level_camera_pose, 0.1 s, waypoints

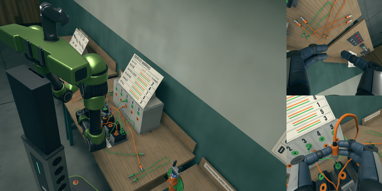R -121 1094 1267, 95 17 25, 20 25 -95, 10, tips 0 -12 126, 12 15 130, -12 15 130. L -400 1015 1656, -14 85 51, -93 -29 23, 30, tips 0 24 129, 12 -23 131, -12 -23 131. Base. Camera 1359, 7 59 81, 99 -11 0
R470773567595517525520525405010t500500500i500500500m500500500 L400754664486585551407471523030t500500500i500500500m500500500 B500500500

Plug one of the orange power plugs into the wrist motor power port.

R461783569591513539539504408000t500516490i500484490m500484491 L400754664487585551408471524030
